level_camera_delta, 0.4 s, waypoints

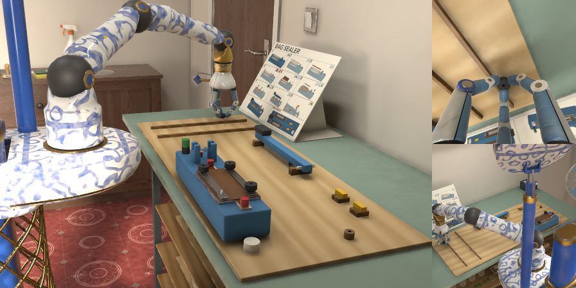R 29 428 1601, 0 100 0, 65 0 76, 18, tips 0 -17 146, 14 8 146, -15 9 146. Base. Camera 470, 1 32 95, 100 -2 0

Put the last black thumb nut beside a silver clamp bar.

R498442356499477500485t500512494i485491492m516490491
